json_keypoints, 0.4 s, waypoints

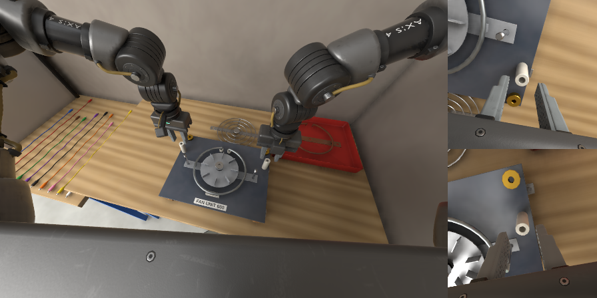R 398 -136 155, 0 0 -100, -18 -98 0, 36. L 457 184 155, 0 0 -100, 18 98 0, 35. Base. Head 3 55. Camera 122 4 583, 57 3 -82, 5 -100 0
{"right": {"points": [398.2, -136.4, 275.4, 403.3, -108.8, 155.4, 393.2, -164.1, 155.5]}, "left": {"points": [456.4, 184.5, 274.8, 462.0, 211.2, 154.7, 451.8, 156.6, 154.9]}, "base": [0.0, 0.0, 0.000], "head": [0.052, 0.962]}

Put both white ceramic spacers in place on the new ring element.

{"right": {"points": [398.4, -136.6, 232.8, 403.3, -109.1, 112.7, 393.2, -164.4, 112.8]}, "left": {"points": [455.7, 183.8, 232.1, 461.4, 210.5, 112.0, 451.5, 155.9, 112.2]}}
